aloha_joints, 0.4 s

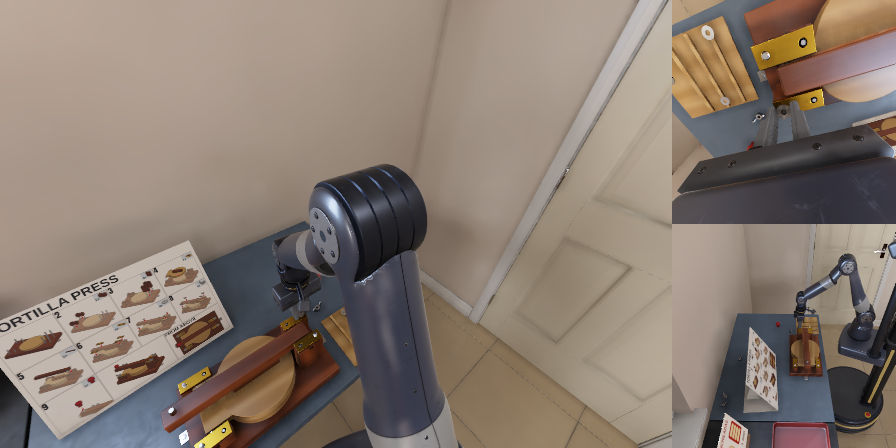R joints -17 33 97 0 50 -6, 453 122 943, 0 0 -100, -39 92 0, 20. Torso joints 527. Base. Camera 25 133 1566, 76 -20 -61, -25 -97 0
[-0.298, 0.572, 1.692, 0.003, 0.880, -0.100, 0.18, 0.527, 0.000, 0.000, 0.000]

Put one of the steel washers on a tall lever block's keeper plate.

[-0.297, 0.581, 1.694, 0.003, 0.868, -0.101, 0.15, 0.527, 0.000, 0.000, 0.000]
